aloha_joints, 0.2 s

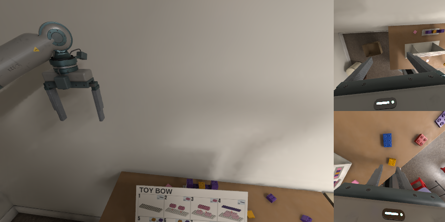R joints 35 92 -94 139 -130 49 -61, 194 -413 846, -8 14 -99, -88 -47 0, 48. L joints 98 47 -70 95 -81 115 -128, 599 312 1279, 0 0 -100, 0 -100 0, 128. Torso joints 818. Base. Camera 145 1 1569, 87 2 -50, 2 -100 0
[1.716, 0.812, -1.221, 1.661, -1.417, 2.012, -2.240, 1.00, 0.619, 1.612, -1.640, 2.421, -2.272, 0.861, -1.062, 0.38, 0.818, 0.000, 0.000, 0.000]

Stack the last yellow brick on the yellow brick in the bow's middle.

[1.716, 0.812, -1.221, 1.661, -1.417, 2.012, -2.240, 1.00, 0.571, 1.539, -1.682, 2.434, -2.524, 0.934, -0.861, 0.38, 0.818, 0.000, 0.000, -0.001]
